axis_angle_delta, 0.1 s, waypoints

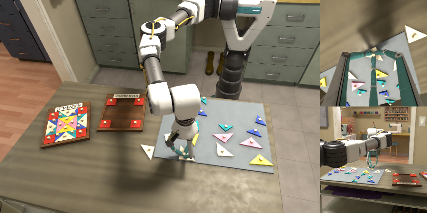R 717 -187 26, 0 0 -100, -82 -58 0, 7, tips 0 -10 198, 8 5 198, -9 5 198. Base. Camera 1143 -126 758, -65 -21 -73, -23 97 -7

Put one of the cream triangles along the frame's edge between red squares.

position: -0.1 -0.2 1.6; rotation: 0.40 0.38 -0.83 0.5; gripper: 0.0; thumb: 0.0 0.6 -0.2; index: -0.9 -0.5 -0.3; middle: 0.8 -0.5 -0.3
base: 0.0 0.0 0.0
